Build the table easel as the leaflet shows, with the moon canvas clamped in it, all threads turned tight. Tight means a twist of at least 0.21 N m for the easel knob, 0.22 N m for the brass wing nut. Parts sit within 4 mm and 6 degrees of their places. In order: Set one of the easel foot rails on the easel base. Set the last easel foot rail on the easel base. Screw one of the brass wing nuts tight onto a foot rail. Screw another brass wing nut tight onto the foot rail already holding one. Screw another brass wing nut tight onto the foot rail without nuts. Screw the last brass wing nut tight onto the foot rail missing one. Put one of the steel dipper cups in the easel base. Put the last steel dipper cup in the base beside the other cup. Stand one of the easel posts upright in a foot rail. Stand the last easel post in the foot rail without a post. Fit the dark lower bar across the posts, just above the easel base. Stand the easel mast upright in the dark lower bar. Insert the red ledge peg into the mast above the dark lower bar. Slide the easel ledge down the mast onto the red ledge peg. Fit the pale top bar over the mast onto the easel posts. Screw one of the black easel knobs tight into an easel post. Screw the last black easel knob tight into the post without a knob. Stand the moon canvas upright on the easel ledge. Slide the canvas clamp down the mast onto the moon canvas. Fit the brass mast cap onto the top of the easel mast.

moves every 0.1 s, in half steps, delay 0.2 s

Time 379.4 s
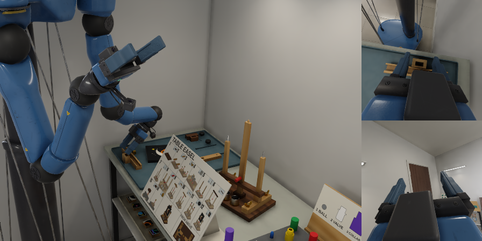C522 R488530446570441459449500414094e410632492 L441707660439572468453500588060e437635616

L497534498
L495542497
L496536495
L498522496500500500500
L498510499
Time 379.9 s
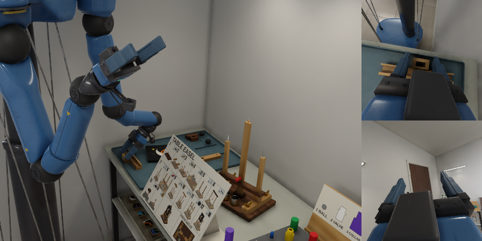C522 R488530446570441459449500414094e410632492 L440715659439572467453500588060e438634618

hold
L500500500
hold
L500500500500500500460
L500500500500500500460
L500500500500500500460
L500498500500500500460
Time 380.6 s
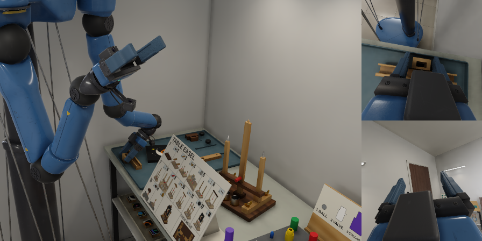C522 R488530446570441459449500414094e410632492 L440717658439572467453500588060e439634620

L500498500500500500490
L500500500500500500490
L500498500500500500490
L499488502
L501476503500502500500
L509462508499506497500
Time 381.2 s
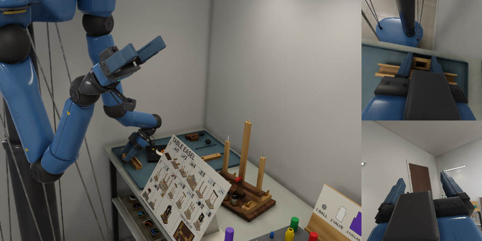C522 R488530446570441459449500414094e410632492 L440717659438572467453500588047e439634620

L522450517500512496500
L547448530501526491500
L572454544500540488500
L595458552501548487500
L609458549500554486500
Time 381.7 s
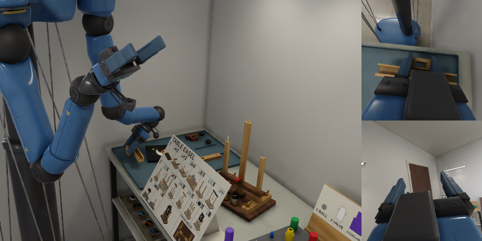C522 R488530446570441459449500414094e410632492 L444708661438574473460501592047e438635617

L614456540500556486500
L618456531500556486500
L618452519501554487500
L617450511500552488500
L616448501502552489500
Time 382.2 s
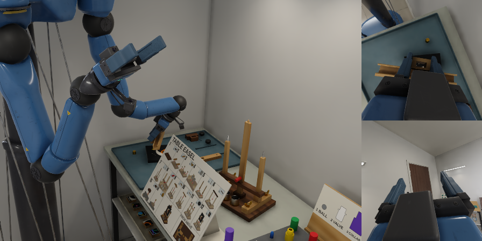C522 R488530447570441459449500414094e410632492 L472695674442582503509502600047e448633620

L617446492502552489500
L616444482503552492500
L613444473502550494500
L608442465503550492500
L605440458504550493500
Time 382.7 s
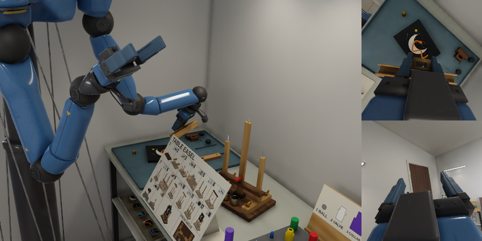C522 R488530447570441459449500414094e410632492 L508680674462586532561497579047e459630619

L602438452505548496500
L598438444505546496500
L593438436506546494500
L589436431506546494500
L583434427505546496500
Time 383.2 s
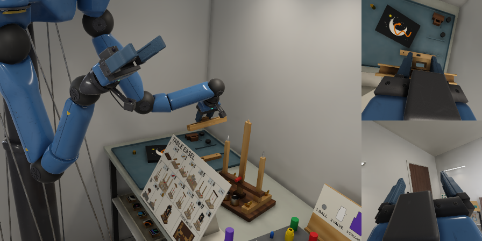C522 R488530446570441459449500414094e410632492 L538663661485586549590491543047e470626614

L579434422507546497500
L575434417508544495500
L568432413508542495500
L560430410509542497500
L553432406510542495500
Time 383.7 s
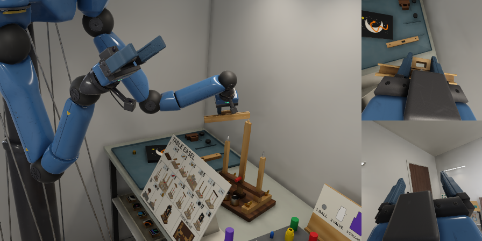C522 R488530446570441459449500414094e410632492 L561645640512583555599486500047e478622606

L548434400510544495500
L538438396513546499500
L524450389516548505500
L510466388519550507500
L502484401516546508500
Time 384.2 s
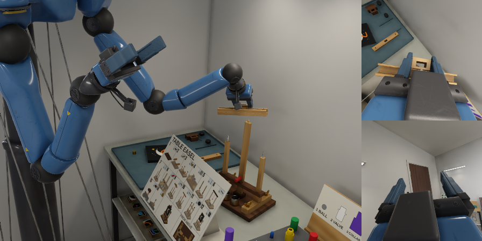C522 R488530446570441459449500414094e410632492 L575627613537576553590486458047e483618594

L497500424515536507500
L495508456509522504500
L496512483503510502500
L499508497
hold
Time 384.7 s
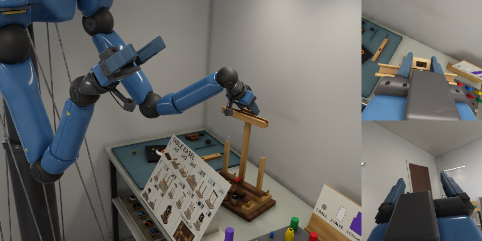C522 R488530446570441459449500414094e410632492 L576623589551571548568500427047e480619586

hold
hold
hold
hold
hold
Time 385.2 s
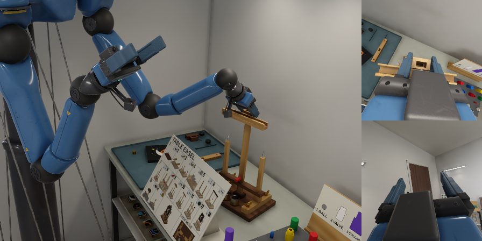C522 R488530447570441459449500414094e410632492 L576624589551572547567500426047e479619586

hold
L503500502
L508502505501498498500
L506510506
L501518503
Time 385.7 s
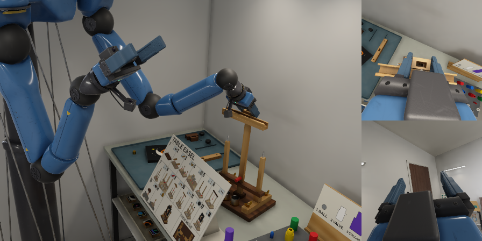C522 R488530446570441459449500414094e410632492 L577624589551572547568500426047e479619586

L498520499
L498516499
L498514499
L500512500
hold
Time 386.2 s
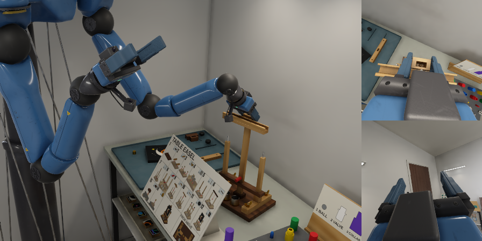C522 R488530446570441459449500414094e410632492 L577628590552571548568500427047e478620586

hold
hold
L494500498
L492504495
L493516496
L498530499
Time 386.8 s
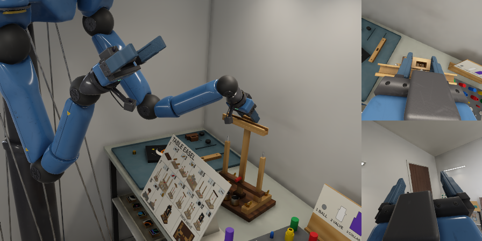C522 R488530446570441459449500414094e410632492 L577630590552571548568500427047e477620587

L500546500
L500560500
L500566500
L500566500
L497566501
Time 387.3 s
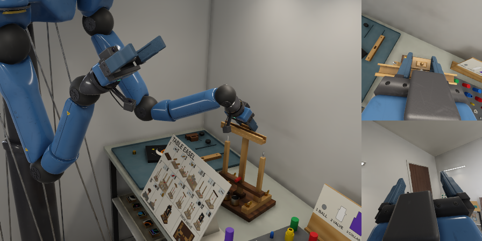C522 R488530446570441459449500414094e410632492 L576641589551571548568500427047e474622588

L497564501
L500564500
L500564500
L498564499
L498566499
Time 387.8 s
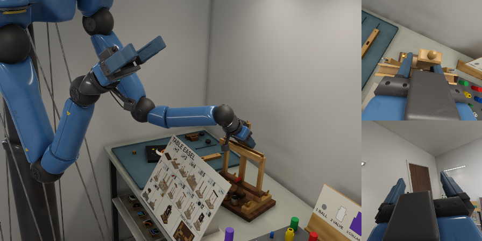C522 R488530446570441459449500414094e410632492 L576659589551571548568500427047e471624589

L498566499
L500564500
L500560500
L498554499
L498540499
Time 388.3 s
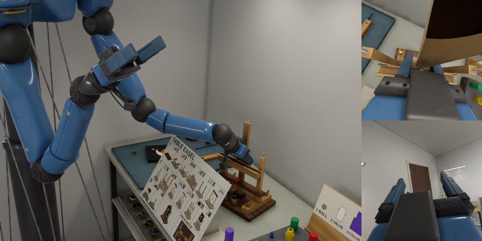C522 R488530446570441459449500414094e410632492 L576678589551571548568500427047e472624588

L498526499
L499516502
L499510502
L500506500
hold
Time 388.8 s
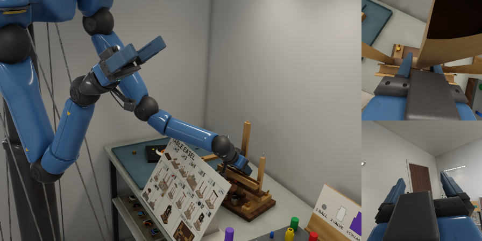C522 R488530446570441459449500414094e410632492 L576688589552571548568500427047e474622588

hold
hold
L502502501
hold
hold
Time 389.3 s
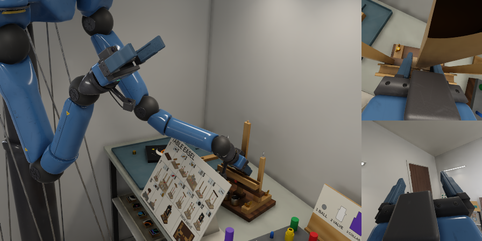C522 R488530446570441459449500414094e410632492 L576688589552571548568500427047e475622587

L500502500
L500502500500500500510
L500502500500500500505
hold
hold
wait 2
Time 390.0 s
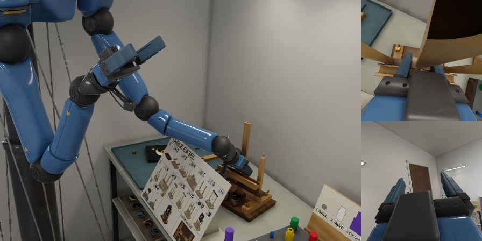C522 R488530446570441459449500414094e410632492 L576689589552571548568500427057e475622587

hold
hold
hold
hold
L498498499
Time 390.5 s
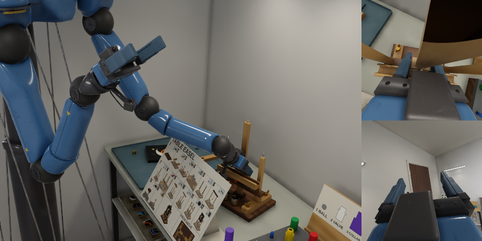C522 R488530446570441459449500414094e410632492 L576689589552571548568500427052e475622587

L492492495
L483482486
L473466475
L470450473
L474434478
L484420485
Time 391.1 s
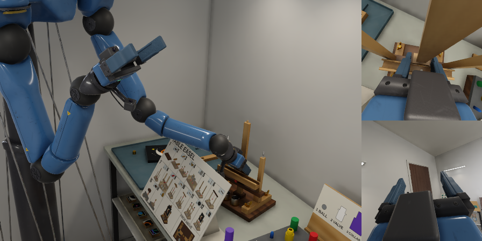C522 R488530446570441459449500414094e410632492 L574686587551571548568500427052e470624587

L493402493
L500386500
L502378501
L502374501
L501372503
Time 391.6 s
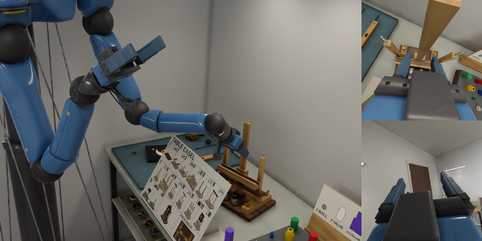C522 R488530446570441459449500414094e410632492 L569663582552571547568499427052e466627587

L499384513502500501500
L493408536500502500500
L485436564500506500500
L478466593500508500500
L474488614500510500500
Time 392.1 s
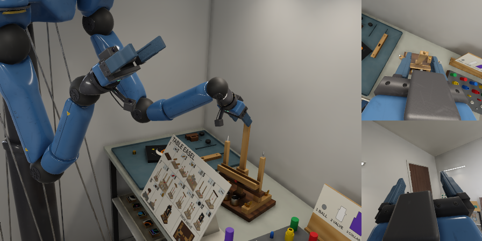C522 R488530446570441459449500414094e410632492 L568629586552571547567499426052e472623586

L471498622500510500500
L470500621500510500500
L470500621502510501500
L470498621503510499500
L470498621501510498500
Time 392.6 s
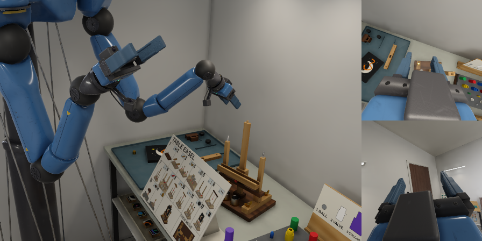C522 R488530447570441459449500414094e410632492 L561624616556572541559499420052e464629600

L469504618500510500500
L471512612500510500500
L472528596501508498500
L474556569501506498500
L475586543
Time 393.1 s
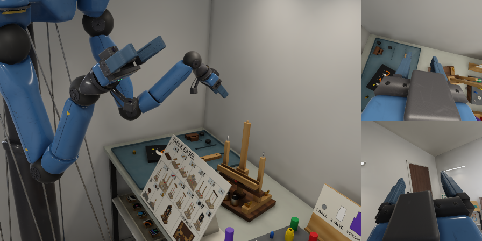C522 R488530446570441459449500414094e410632492 L553625648561571535551500414052e456632611

L474608521
L474620512502500501500
L476624508
L476624508
L476624508
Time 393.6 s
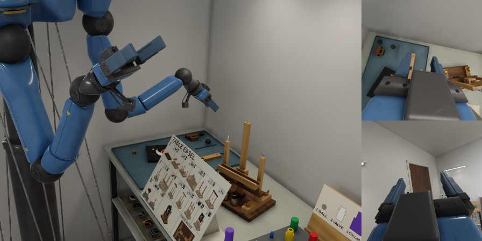C522 R488530446570441459449500414094e410632492 L546650660562571534548500412052e441635609

L475624510
L475624510500502500500
L476620508
L478612508
L481598507
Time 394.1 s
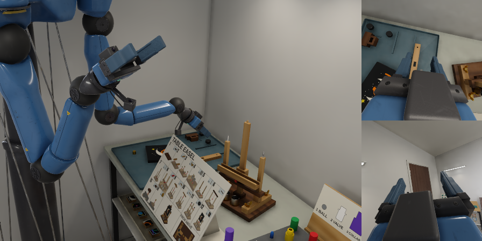C522 R488530447570441459449500414094e410632492 L539685663562571533547500412052e432636606

L487574506
L492550502
L497532501
L498518499
L500506500
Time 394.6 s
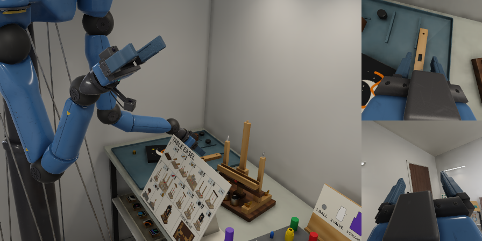C522 R488530447570441459449500414094e410632492 L535709665562571533547500412052e435636608

hold
hold
L500506500
L500514500
L500526500
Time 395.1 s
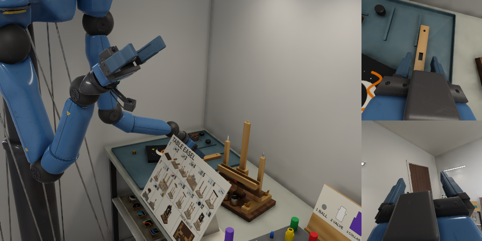C522 R488530446570441459449500414094e410632492 L535711665562571533547500412052e436636608

L499534502
L499530502
L500518500
L500508500
L498502499
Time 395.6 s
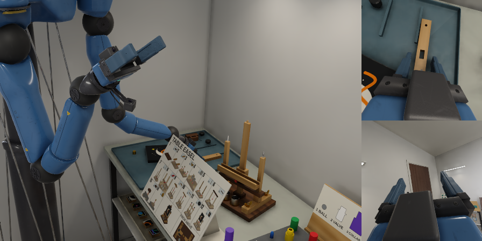C522 R488530446570441459449500414094e410632492 L535718665562571533547500412052e439635610

hold
hold
L500500500500500500460
L500500500500500500460
L500500500500500500460
